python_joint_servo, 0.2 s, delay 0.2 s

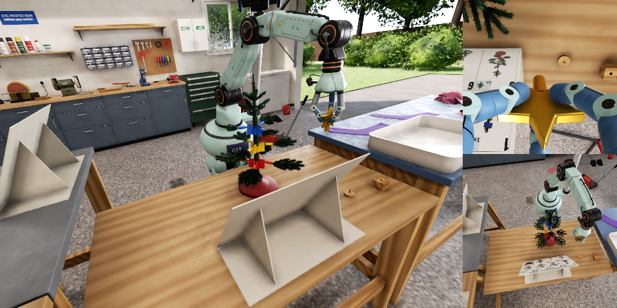R joints -8 26 69 -1 74 -51, 560 85 313, 3 2 -100, 50 86 3, 19, tips 0 -19 146, 15 10 147, -14 7 146. Torso joints 212. Base. Camera 1040 -512 537, -82 38 -43, 45 89 -8
arm.servo_j([-0.148, 0.457, 1.196, -0.014, 1.285, -0.895])
arm.gripper.move(0.019)
arm.move_thumb(0.000, -0.019, 0.146)
arm.move_index(0.015, 0.010, 0.147)
arm.move_middle(-0.014, 0.007, 0.146)
torso.move(0.212)
base.move(0.000, 0.000, 0.000)

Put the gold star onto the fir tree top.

arm.servo_j([-0.053, 0.249, 1.291, 0.006, 1.398, -0.993])
arm.gripper.move(0.004)
arm.move_thumb(0.000, -0.016, 0.145)
arm.move_index(0.009, 0.010, 0.145)
arm.move_middle(-0.006, 0.003, 0.143)
